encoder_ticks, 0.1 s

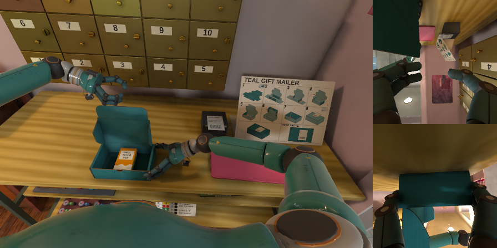R joints 68 50 -70 91 -55 28 20, 490 10 43, 7 87 -50, -100 8 0, 126, tips 0 -75 145, 12 74 146, -12 75 145. L joints 91 57 -66 62 -26 69 2, 612 97 278, -4 -92 -38, 99 -8 8, 46, tips 0 32 130, 12 -31 130, -12 -31 130. Torso joints 435. Base. Camera 19 -77 651, 75 -7 -66, -6 -100 4
2821,2621,1250,3088,1419,2369,2271,126,0,-75,145,12,74,146,-12,75,145,3083,2695,1299,2748,1750,2835,2069,46,0,32,130,12,-31,130,-12,-31,130,435,0,0,2048

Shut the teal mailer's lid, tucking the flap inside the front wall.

2822,2620,1248,3088,1417,2368,2273,117,0,-47,152,12,47,152,-12,56,151,3061,2709,1306,2785,1747,2809,2051,46,0,32,130,12,-31,130,-12,-31,130,435,0,0,2048
